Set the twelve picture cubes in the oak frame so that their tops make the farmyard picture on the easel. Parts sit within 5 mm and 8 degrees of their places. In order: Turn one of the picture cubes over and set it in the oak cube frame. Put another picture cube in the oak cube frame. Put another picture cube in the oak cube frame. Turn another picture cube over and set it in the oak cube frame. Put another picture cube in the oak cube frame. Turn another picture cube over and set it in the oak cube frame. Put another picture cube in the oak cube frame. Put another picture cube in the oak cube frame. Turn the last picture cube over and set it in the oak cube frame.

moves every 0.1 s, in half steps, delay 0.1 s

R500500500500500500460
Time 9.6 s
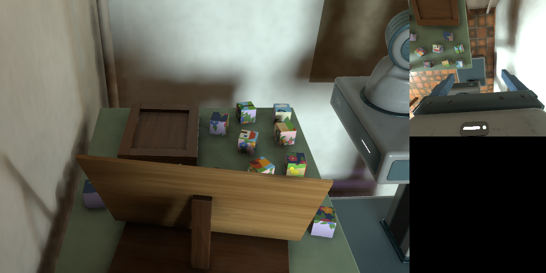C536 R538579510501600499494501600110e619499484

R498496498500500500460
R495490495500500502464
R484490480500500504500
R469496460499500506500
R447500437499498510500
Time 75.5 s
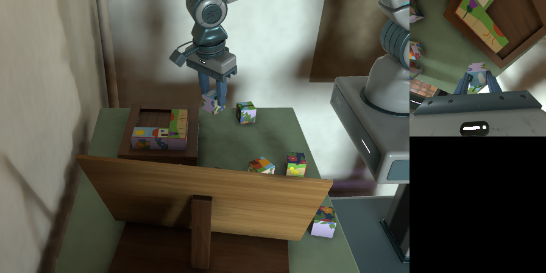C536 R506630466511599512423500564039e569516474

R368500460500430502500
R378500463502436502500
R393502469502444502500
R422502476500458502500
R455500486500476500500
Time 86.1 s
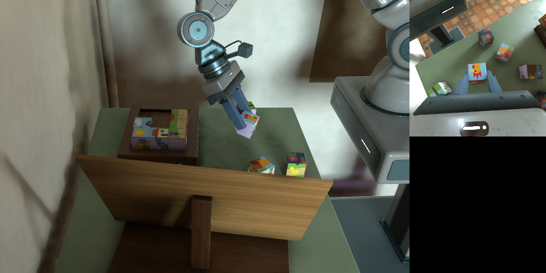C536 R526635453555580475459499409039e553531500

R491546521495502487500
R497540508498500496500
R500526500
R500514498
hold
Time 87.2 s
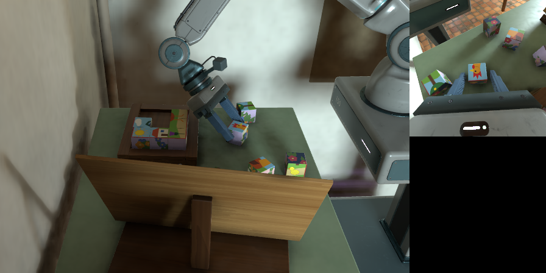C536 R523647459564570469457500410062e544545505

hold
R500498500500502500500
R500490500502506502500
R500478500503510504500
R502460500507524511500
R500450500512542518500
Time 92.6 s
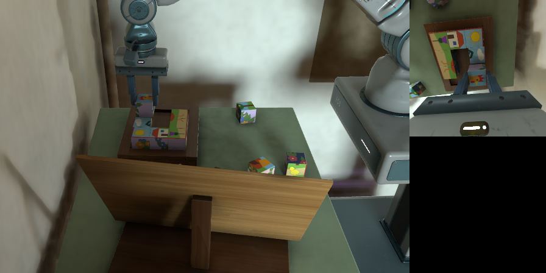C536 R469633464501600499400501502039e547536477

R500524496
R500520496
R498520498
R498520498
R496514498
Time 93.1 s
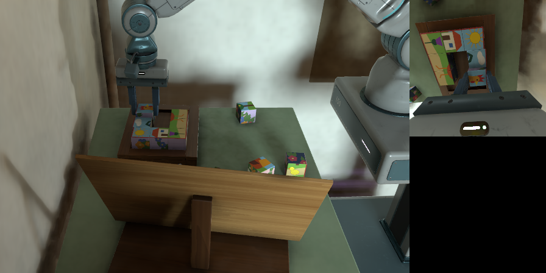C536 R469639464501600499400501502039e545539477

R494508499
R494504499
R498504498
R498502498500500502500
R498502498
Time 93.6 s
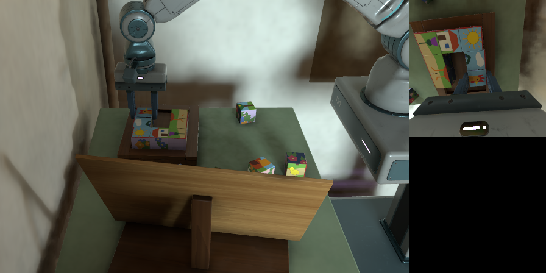C536 R468641464502600499400502502039e544541476

hold
hold
R500500500500500500500
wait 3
R500500500500500500523
hold
hold
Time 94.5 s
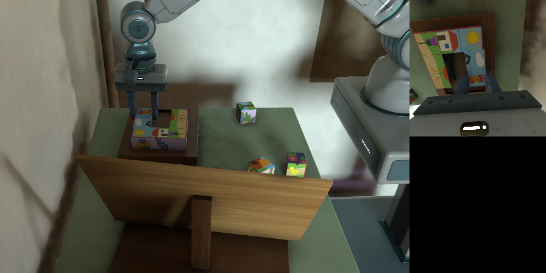C536 R468642464501600500400501503048e544540476

R500500500
R500496500
R500484498
R507472493502500500500
R528462487508500501500
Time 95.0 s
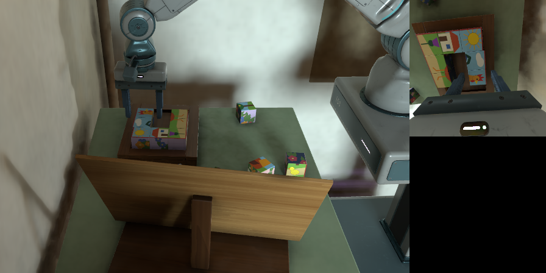C536 R468639463501600500400501503062e545540476

R555464477514500500500
R589480463522500499500
R612496453530502500500
R625500447534502500500
R632498446534502498500
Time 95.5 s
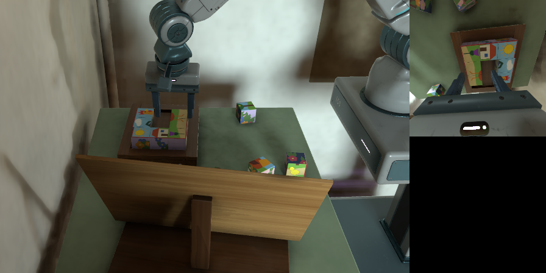C536 R490634454501598519400500503062e557527465

R632500446536502498500
R632500446536502498500
R632500444537500496500
R634502444535502496500
R632502446534502498500
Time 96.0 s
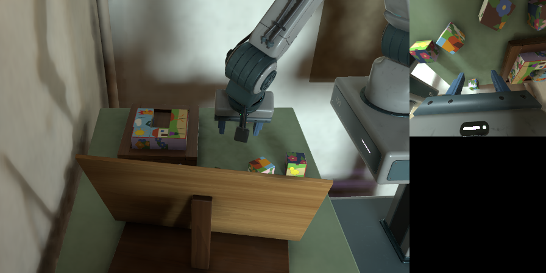C536 R526634440502586550400500504062e575520446

R621502450532502498500
R600506458529502497500
R572512471521500496500e524520451
R540516485510500497500
R517514494
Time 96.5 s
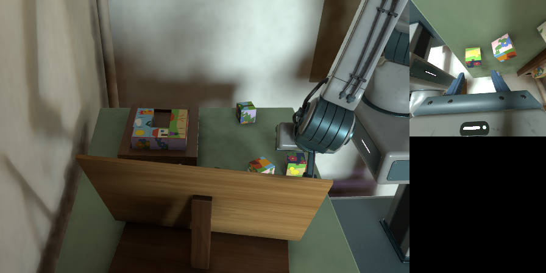C536 R553635429503571570400500504062e586523431

R504508499
hold
hold
hold
R500504502502500500500
R500510504
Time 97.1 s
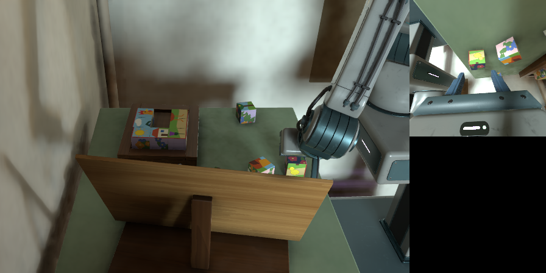C536 R554637429504571570400500505062e586525429

R499522506
R501532508
R501538506
R500536502
R500526500
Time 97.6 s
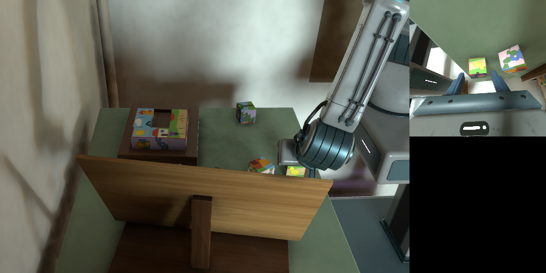C536 R554644430503570571400500505062e584528426

R500514500
R500506500
hold
hold
hold
R500500500500502500460
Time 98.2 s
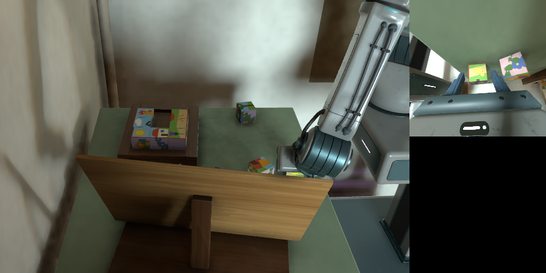C536 R554647430503570571400500505062e582531424

R500500500500502500460
R500500502500500500460
R500500502500498500490
R500492500498500500490
R500480500498500500490
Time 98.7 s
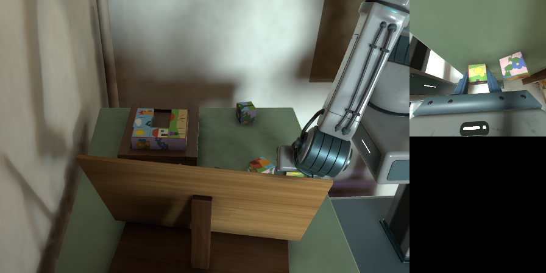C536 R554647430504570571400500505039e582531424

R498472504494496501500
R493468507484488502500
R486472514468478498500
R479486524450466496500
R477496525442462493500
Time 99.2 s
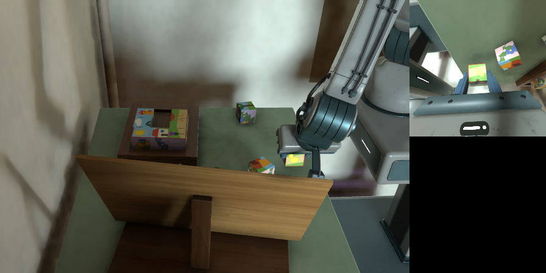C536 R551641432496583556400501493039e586521434

R479498524445462489500
R479498522451466488500
R481500520457470487500
R484500518463474485500
R484500516467476486500
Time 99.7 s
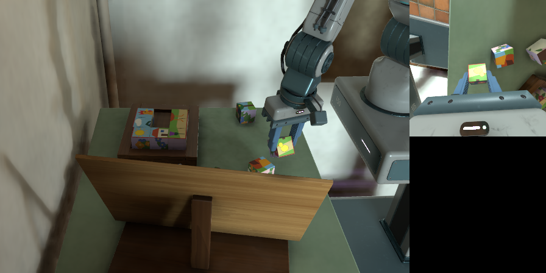C536 R546641438496599511408500461039e587509460

R484500516470476484500
R486500516472476482500
R486502516470476480500
R486502518468474478500
R481502522463470471500
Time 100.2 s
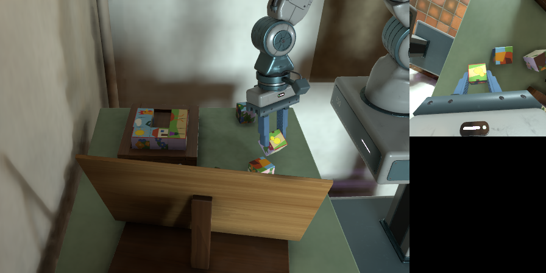C536 R542641442513598483419501442039e578510479

R477502523458464463500
R475504525459462459500
R479508524465464459500
R486518518476472469500
R493528511488484480500
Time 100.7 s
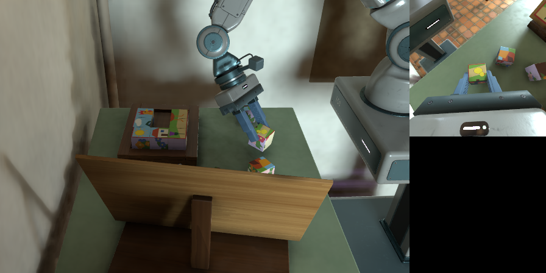C536 R536641448553576462442500419039e556529502

R498528504495494491500
R500520500
R500512500
hold
hold
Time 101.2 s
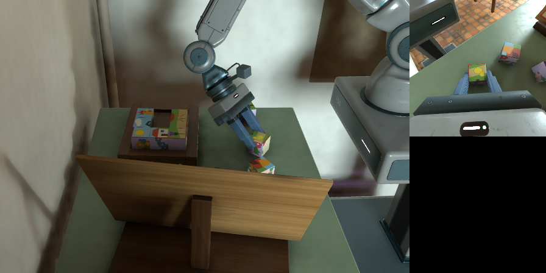C536 R535646449560570461446500416039e548539505

R500500500
hold
R500500500500500500500
hold
R500500500500500500523
hold
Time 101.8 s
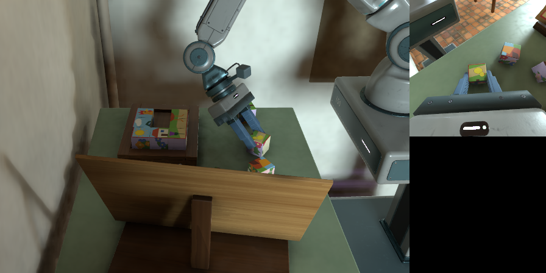C536 R535646449560570461446500416039e548539505

hold
hold
R500496500502502502500
R500488500505506507500
R500478500512516516500
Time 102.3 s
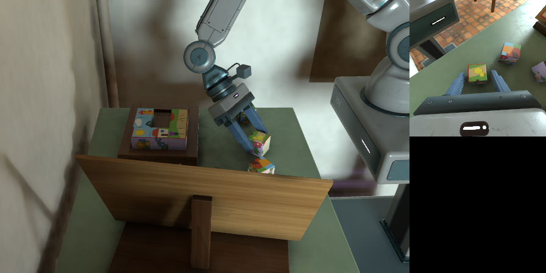C536 R535646449559571461445500416062e549538505

R500468500525532529500
R502468500535544541500
R502480498543550544500
R500492498546552538500
R498498498543552527500
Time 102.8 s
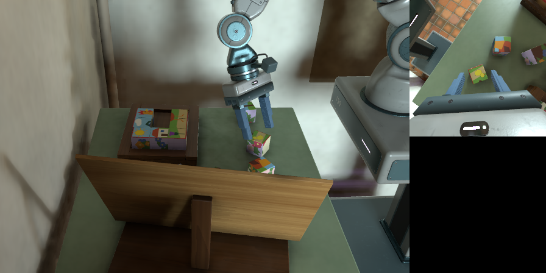C536 R535640449524592470422500438062e569517494

R498498498538552519500
R500498500531554512500
R500498500523560507500
R500500500512568501500
R500502500504574499500
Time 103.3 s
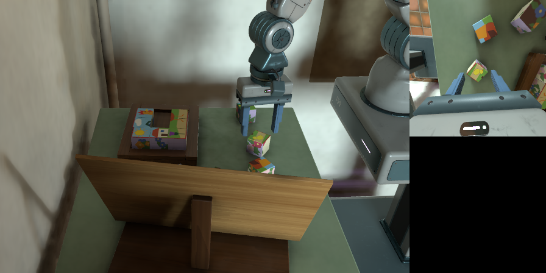C536 R535640449500600498401500485062e581509473

R502502500502574500500
R502508498500568500500
R500522500500554500500
R500532502500536500500
R500526500500518500500
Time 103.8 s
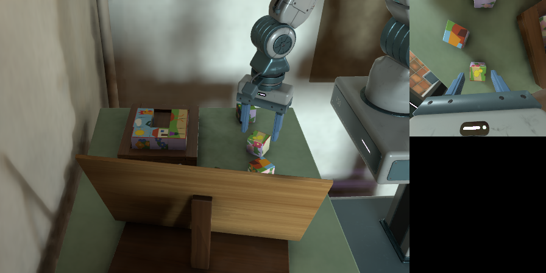C536 R535642449500600500412500547062e581510467

R500516500
hold
R500502500
hold
hold
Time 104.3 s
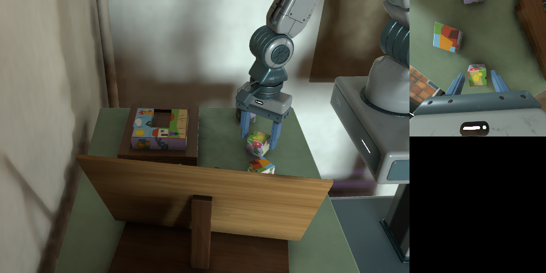C536 R535646449500600500416500554062e578512465

R500500500500500500460
R500500500500500500460
R500500500500500500460
R500500500500500500490
R500496500500500500490
R500490500500500500490
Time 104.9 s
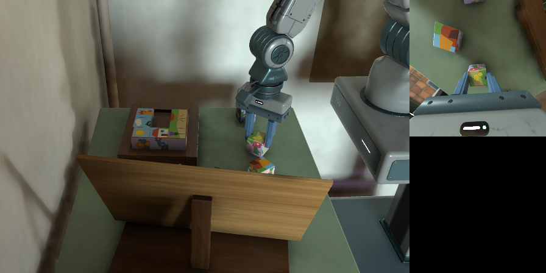C536 R535646449500600500416500554039e578512465

R498474502
R489448507500496500500
R474432515500490500500
R448434530500482500500
R420450545500474500500
